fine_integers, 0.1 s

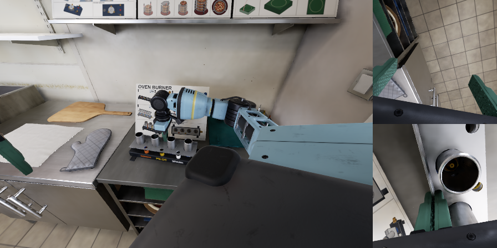R 494 -425 80, 0 0 -100, -40 92 0, 2. L 431 31 341, 0 0 -100, 0 100 0, 110. Base. Head -55 36. Camera 121 -72 536, 46 -66 -59, -82 -57 0
49412,-42460,7975,6470,-30732,-9,237,43105,3118,34052,-10,31391,-11,11000,0,0,0,-9598,6289

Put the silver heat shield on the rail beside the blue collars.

49393,-42449,7906,6464,-30729,-23,1537,43118,3115,34035,-11,31394,-9,11000,4,-10,0,-9580,6285
